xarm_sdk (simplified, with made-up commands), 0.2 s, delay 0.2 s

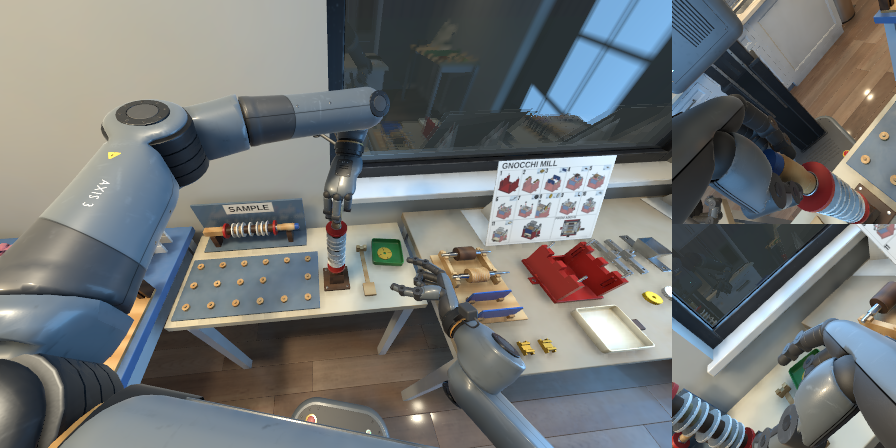R 432 -115 228, 43 84 -33, 86 -49 -13, 50, tips 16 1 123, 28 91 125, 6 44 74, -13 40 66. L 527 71 328, 0 0 -100, 100 -8 0, 23, tips 15 -26 124, 25 -65 125, 6 -66 125, -14 -43 56. Head 8 47. Camera 129 11 715, 67 10 -73, 15 -99 0
right.set_servo_cartesian([432.4, -115.2, 228.3, -159.2, -69.0, 40.7])
right.set_gripper_position(442)
right.move_thumb(16.3, 1.0, 123.4)
right.move_index(27.6, 91.2, 125.4)
right.move_middle(5.6, 43.5, 74.5)
right.move_ring(-13.1, 39.8, 66.2)
left.set_servo_cartesian([527.3, 71.4, 328.2, 179.9, 0.1, 85.7])
left.set_gripper_position(200)
left.move_thumb(15.4, -26.1, 123.7)
left.move_index(25.1, -64.9, 124.8)
left.move_middle(5.6, -65.5, 124.8)
left.move_ring(-13.6, -43.0, 56.3)
head.move(8.5, 47.1)

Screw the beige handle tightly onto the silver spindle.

right.set_servo_cartesian([432.6, -114.8, 228.2, -159.2, -69.0, 40.7])
right.set_gripper_position(443)
right.move_thumb(16.5, 1.2, 123.4)
right.move_index(27.6, 90.7, 125.3)
right.move_middle(5.6, 43.6, 74.4)
right.move_ring(-13.1, 39.8, 66.3)
left.set_servo_cartesian([526.2, 72.1, 327.8, 179.9, 0.2, 133.7])
left.set_gripper_position(304)
left.move_thumb(16.8, -20.9, 123.4)
left.move_index(26.3, -72.2, 124.6)
left.move_middle(5.6, -71.9, 124.6)
left.move_ring(-13.6, -41.5, 60.8)
